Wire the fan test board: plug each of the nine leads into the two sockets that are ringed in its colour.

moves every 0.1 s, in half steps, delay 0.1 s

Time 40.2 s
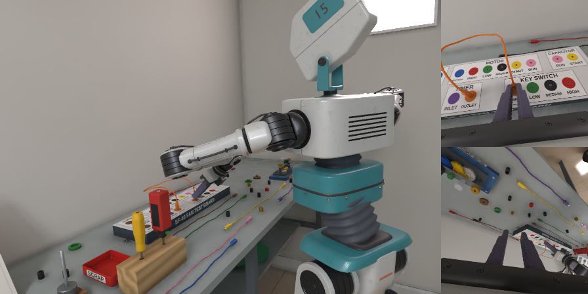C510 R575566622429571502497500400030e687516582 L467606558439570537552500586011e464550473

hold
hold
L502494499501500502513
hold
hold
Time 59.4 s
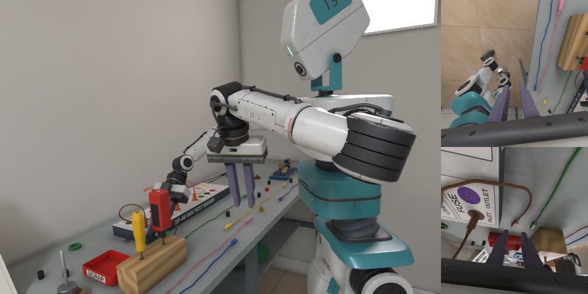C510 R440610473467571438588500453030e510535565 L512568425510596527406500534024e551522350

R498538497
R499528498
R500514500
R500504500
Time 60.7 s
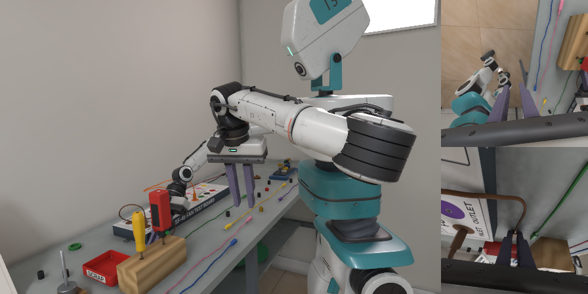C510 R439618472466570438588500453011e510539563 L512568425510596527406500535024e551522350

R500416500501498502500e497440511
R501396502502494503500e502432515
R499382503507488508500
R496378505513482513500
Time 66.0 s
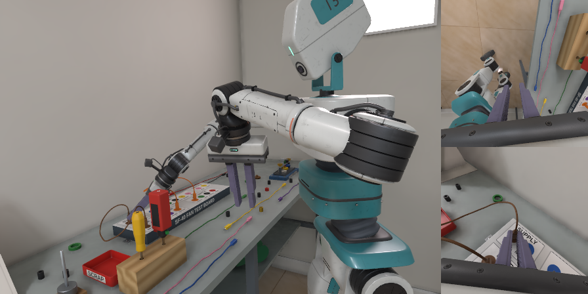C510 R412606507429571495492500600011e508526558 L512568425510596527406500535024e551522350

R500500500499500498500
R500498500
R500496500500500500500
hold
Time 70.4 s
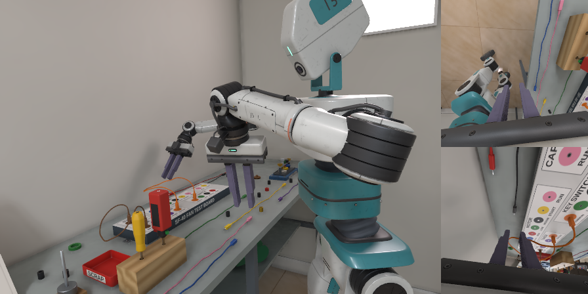C510 R433592577459573446581503442024e535533600 L512568425510596528406500534024e551522350

R486560492e480526482
R490540492
R494520494502500499500
hold
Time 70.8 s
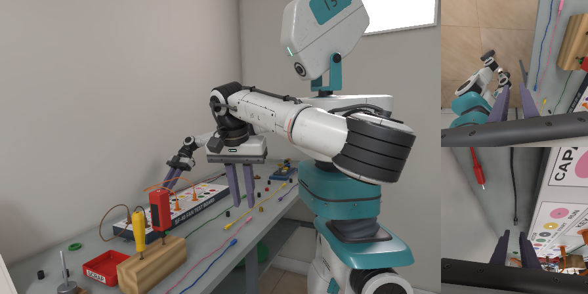C510 R430606577456570444578500438024e530541595 L512568425510596527406500535024e551522350

hold
hold
R488512488
R477526477
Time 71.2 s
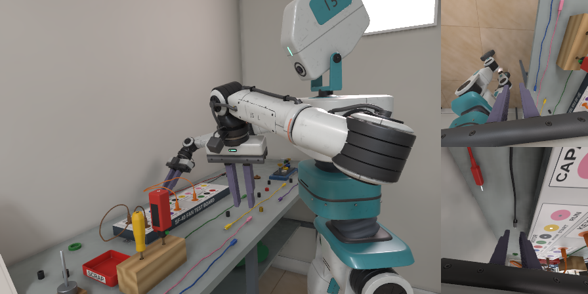C510 R430607577456571445578500438024e530541595 L512568425510596527406500535024e551522350

R479540477
R489546490
R496540498
R499528498
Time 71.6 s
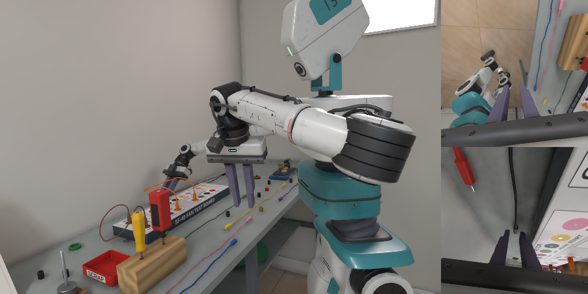C510 R427616573456571444579500438024e524547586 L512568425510596527406500535024e551522350

R499514498
hold
R500504500500500500476
hold
hold
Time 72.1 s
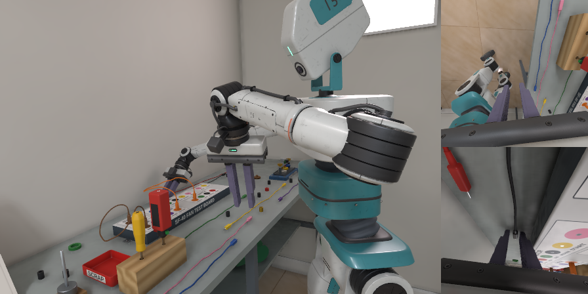C510 R427618573456570444578500438024e524548586 L512568425510596527406500535024e551522350

hold
hold
hold
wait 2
R504480507
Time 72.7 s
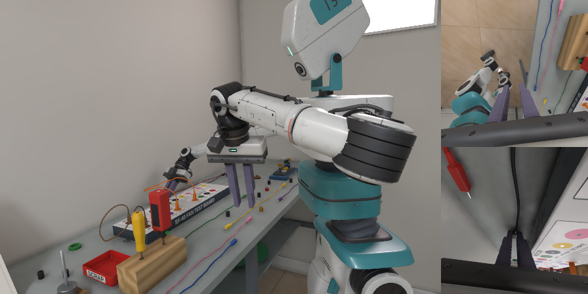C510 R426618573456570444578500438011e524548586 L512568425510596527406500535024e551522350

R509454518503498501500
R512424528515488505500
R516412530528476509500
R514420524541466515500
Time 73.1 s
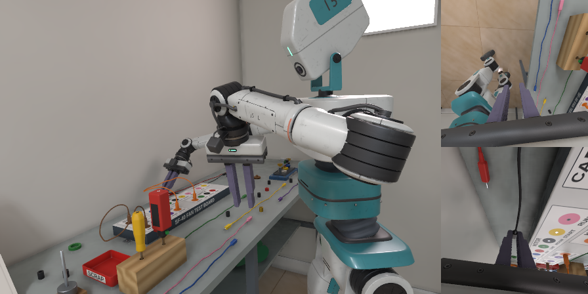C510 R428606577457574448582507443011e527542592 L512568425510596527406500535024e551522350

R511434514548458518500
R509440507551454519500
R507440500552452520500
R504438495552450520500
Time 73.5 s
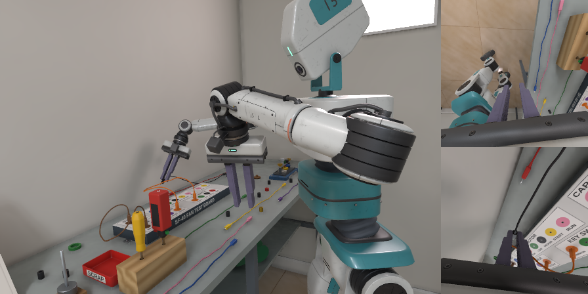C510 R431591580460584464592535480011e532530598 L512568425510596527406500535024e551522350

R505440492549450520500
R509442488546450519500
R513446483546448519500
R520452474545448520500e525472515
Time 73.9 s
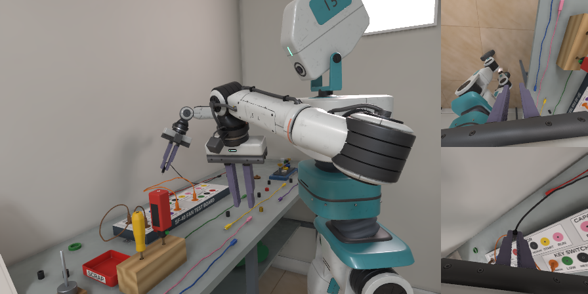C510 R432578578457588481583547531011e535522600 L512568425510596527406500535024e551522350

R526462470543446521500
R532472464543444521500
R537486461540444520500
R535504461538444521500
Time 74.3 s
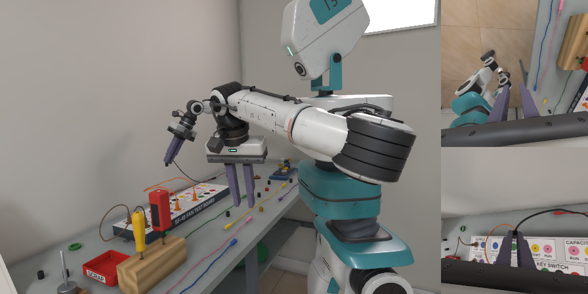C510 R439570571448585491552540576011e542518604 L512568425510596527406500535024e551522350

R530520464536442521500
R519536473536442521500
R510548482535440523500
R508560486532440525500e533520515
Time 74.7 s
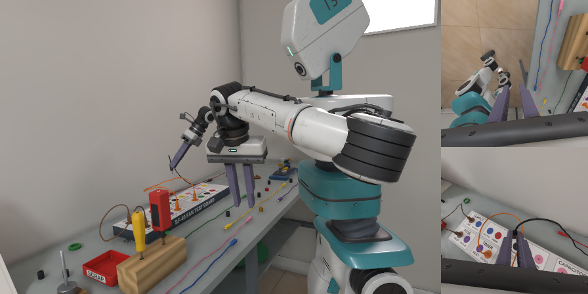C510 R444577564437577488501516599011e551523610 L512568425510596528406500535024e551522350

R505568490526444524500
R503576493516464516500
R503584498509484507500
R502568499
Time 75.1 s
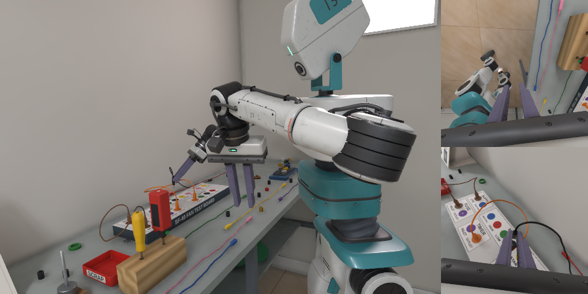C510 R445591562433571480472501596011e555527612 L512568425510596527406500535024e551522350

R500546500
R500522500
hold
R500500500
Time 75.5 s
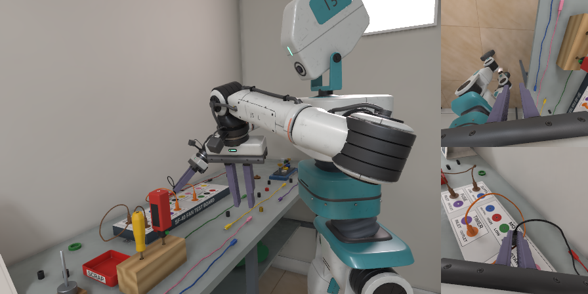C510 R445600562432571479471500596011e553530611 L512568425510596527406500535024e551522350

hold
hold
hold
hold
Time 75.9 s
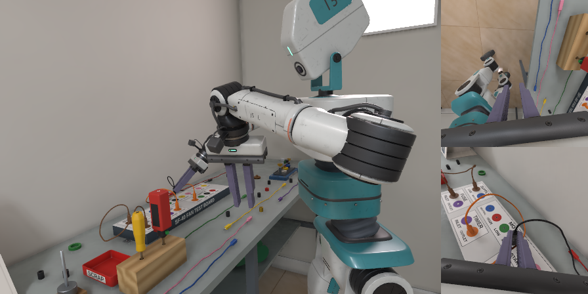C510 R445600562433571479471500596011e553530611 L512568425510596527406500535024e551522350

R500506500
R500510500
R501514502
R501512502
R500514500
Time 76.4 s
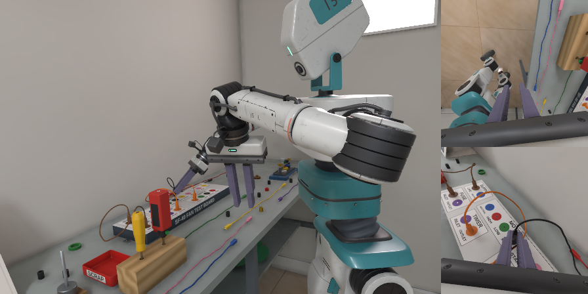C510 R445602562433571479471500596011e553530611 L512568425510596527406500535024e551522350

R500514500
R500512500
hold
hold
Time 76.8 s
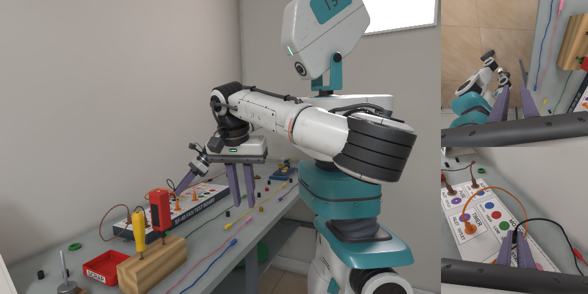C510 R445604562432570479471500596011e553531611 L512568425510596527406500535024e551522350

hold
R501516502
R501528502502500496500
R501532502503500493500
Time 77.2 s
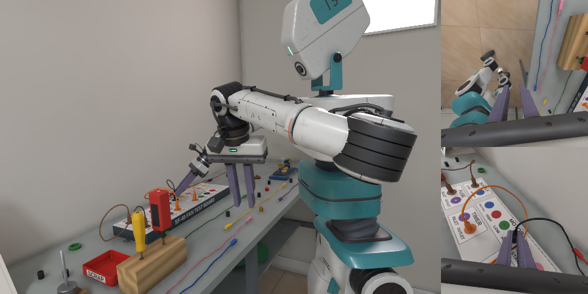C510 R445604562432570479471500596011e553531611 L512568425510596528406500535024e551522350

R501536502
R501532502
R502528503
R501514502500500496500
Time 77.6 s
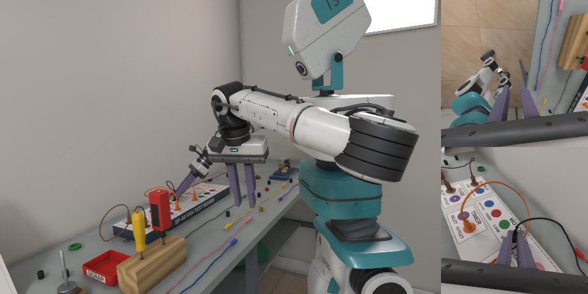C510 R445606562432570480471499596011e552532610 L512568425510596528406500535024e551522350

R501500502499500498500
R501496502
hold
hold
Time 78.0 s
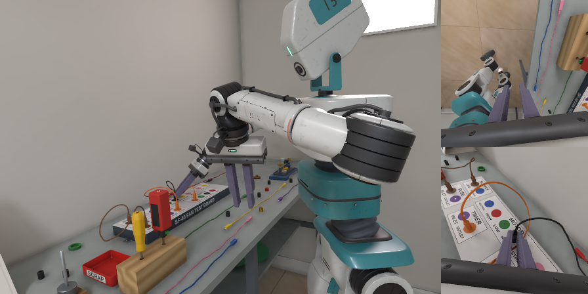C510 R445606562433571479471500596011e552532611 L511568425510596527406500534024e551522350

hold
R500496500500502500513
hold
hold
hold
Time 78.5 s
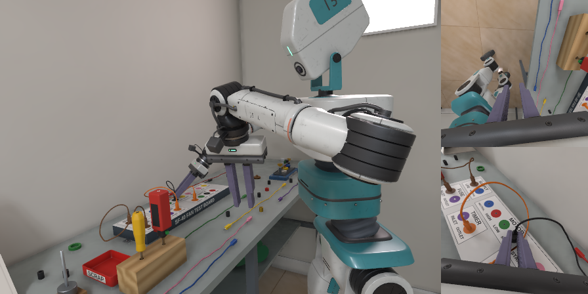C510 R445605562432571480471500596023e552531611 L512568425510596527406500535024e551522350

hold
hold
hold
hold
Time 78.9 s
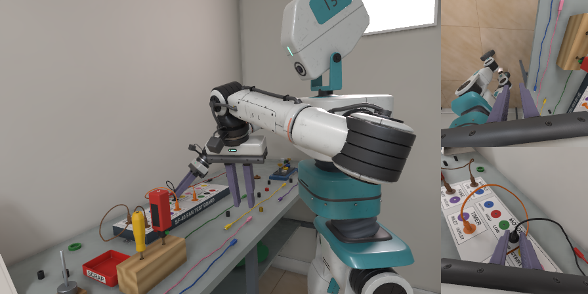C510 R445605562432571480471500596024e552531611 L512568425510596527406500535024e551522350

hold
R501502502
hold
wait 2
R516482504
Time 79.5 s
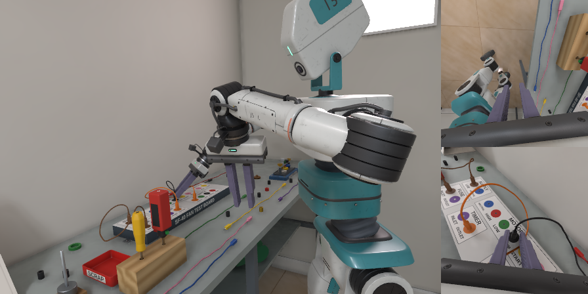C510 R445605562432571480471500596024e552531611 L512568425510596527406500535024e551522350

R537462511
R556440520504498500500
R569422529512498500500
R573414536527494498500
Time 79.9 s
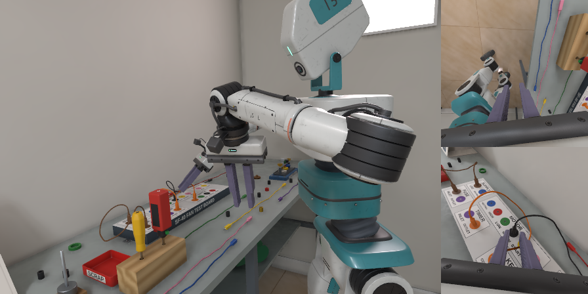C510 R455595566432571481471498596024e566529615 L512568425510596528406500535024e551522350

R571410544544492492505
R561408559557490487500
R550412575563486481500
R531424598565486475500
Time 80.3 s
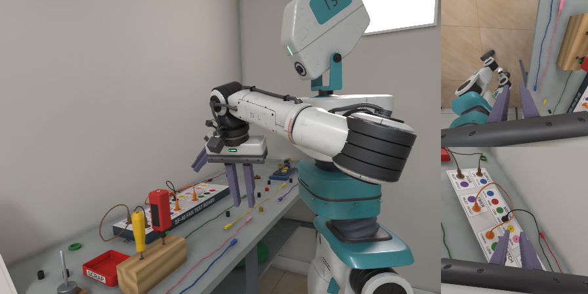C510 R469575577438578503464467587029e574527616 L512568425510596528406500534024e551522350

R514440617563486469500
R508458630560486464500e464478491
R507472636557486459500e464476491
R507490636551486453500
